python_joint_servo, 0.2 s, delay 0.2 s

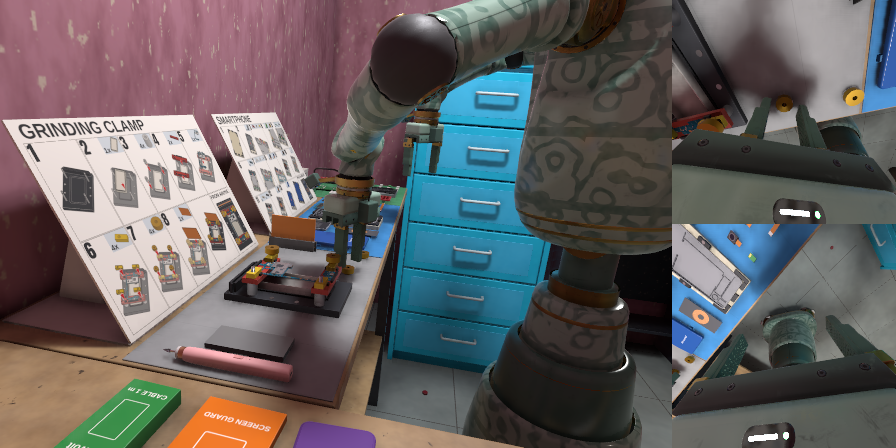R joints 99 14 -115 93 -109 77 -125, 446 -44 149, 0 0 -100, 0 -100 0, 110. L joints 17 72 -47 117 -147 82 23, 304 374 33, 0 0 -100, 8 -100 0, 37. Torso joints 389. Base. Camera -208 950 310, 67 -70 -27, -71 -70 7
right.servo_j([1.721, 0.251, -2.012, 1.622, -1.903, 1.352, -2.177])
right.gripper.move(0.110)
left.servo_j([0.288, 1.261, -0.825, 2.036, -2.561, 1.435, 0.407])
left.gripper.move(0.037)
torso.move(0.389)
base.move(0.000, 0.000, 0.000)

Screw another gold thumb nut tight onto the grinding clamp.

left.servo_j([0.278, 1.225, -0.839, 1.990, -2.580, 1.410, 0.402])
